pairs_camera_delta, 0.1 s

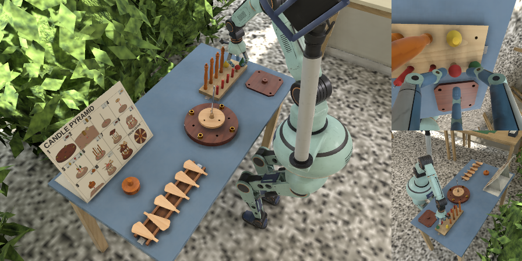R 226 -365 1767, 15 58 80, 88 -45 16, 43, tips 0 -29 146, 25 15 147, -26 15 146. Base. Camera 1186, 1 -65 -76

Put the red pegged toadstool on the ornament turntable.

position x=+0 y=+10 z=+12 grip=+1 thumb thumb_x=+0 thumb_y=+0 thumb_z=+0 index index_x=+0 index_y=+0 index_z=+0 middle middle_x=+0 middle_y=+0 middle_z=+0
